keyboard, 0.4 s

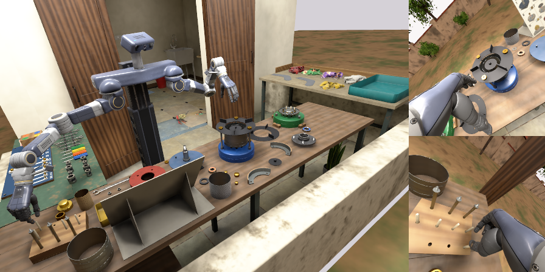R -746 656 658, 0 100 0, 10 0 -99, 10, tips 15 29 125, 15 64 126, 6 44 74, -10 40 66, -21 39 59. L 102 489 1414, 0 100 0, -51 0 86, 96, tips 15 12 123, 21 -106 124, 4 -106 125, -13 -107 122, -28 -104 102. Base. Camera 782, -4 47 88, 100 9 0

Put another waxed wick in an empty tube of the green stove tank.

R> a16 f19 w9
